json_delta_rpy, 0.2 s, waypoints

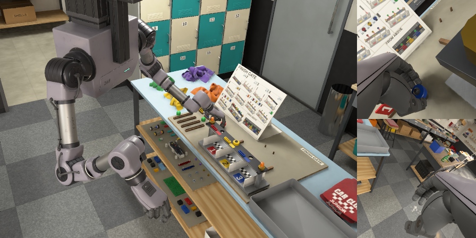R 481 -331 324, 0 0 -100, 100 0 0, 43, tips 15 18 124, 23 76 125, 5 76 125, -11 40 65, -27 38 59. L 303 571 46, 0 0 -100, -71 -71 0, 26, tips 15 -26 124, 22 -67 125, 5 -67 125, -11 -40 66, -27 -38 59. Base. Camera 889 -954 1203, -40 72 -57, 86 51 4

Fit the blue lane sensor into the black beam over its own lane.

{"right": {"position": {"x": 0.1, "y": -0.1, "z": -0.2}, "thumb": {"thumb_x": -0.3, "thumb_y": -0.3, "thumb_z": 0.0}, "index": {"index_x": 0.0, "index_y": 0.5, "index_z": 0.0}, "middle": {"middle_x": 0.0, "middle_y": 0.3, "middle_z": -0.1}, "ring": {"ring_x": -0.2, "ring_y": -0.4, "ring_z": -0.2}, "little": {"little_x": -0.1, "little_y": 0.0, "little_z": 0.1}}, "left": {"position": {"x": 0.0, "y": 0.0, "z": 7.5}, "grip": 0.10, "thumb": {"thumb_x": 2.1, "thumb_y": -23.1, "thumb_z": -8.0}, "index": {"index_x": -1.0, "index_y": 10.5, "index_z": -2.9}, "middle": {"middle_x": 0.0, "middle_y": 11.5, "middle_z": -4.4}, "ring": {"ring_x": 0.0, "ring_y": 0.0, "ring_z": -2.9}, "little": {"little_x": 0.0, "little_y": 0.0, "little_z": -2.0}}, "base": {"forward": -0.1, "left": 0.1, "turn_left": 0.0}}
